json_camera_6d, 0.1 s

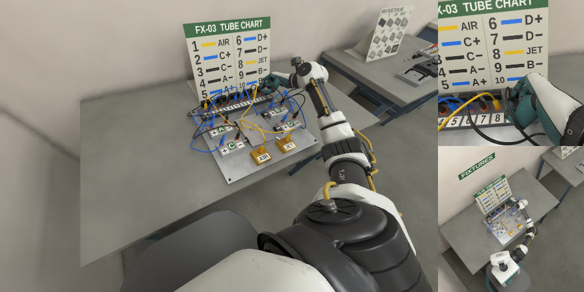R 199 -266 699, -70 43 56, -10 -85 52, 3, tips 17 34 106, 18 57 108, 7 45 62, -10 43 56, -22 42 51. Base. Head -27 48. Camera 487, 7 -54 -84
{"arm": {"position": [0.199, -0.266, 0.699], "rotation": [-0.702, -0.309, -0.642, -0.104, -0.847, 0.522], "gripper": 0.003, "thumb": [0.017, 0.034, 0.106], "index": [0.018, 0.057, 0.108], "middle": [0.007, 0.045, 0.062], "ring": [-0.010, 0.043, 0.056], "little": [-0.022, 0.042, 0.051]}, "base": [0.000, 0.000, 0.000], "head": [-0.469, 0.838]}

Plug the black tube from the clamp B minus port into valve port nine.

{"arm": {"position": [0.198, -0.263, 0.702], "rotation": [-0.702, -0.309, -0.641, -0.104, -0.846, 0.523], "gripper": 0.000, "thumb": [0.018, 0.043, 0.102], "index": [0.020, 0.050, 0.104], "middle": [0.007, 0.045, 0.062], "ring": [-0.010, 0.043, 0.055], "little": [-0.022, 0.042, 0.051]}, "base": [0.000, 0.000, 0.000], "head": [-0.469, 0.838]}
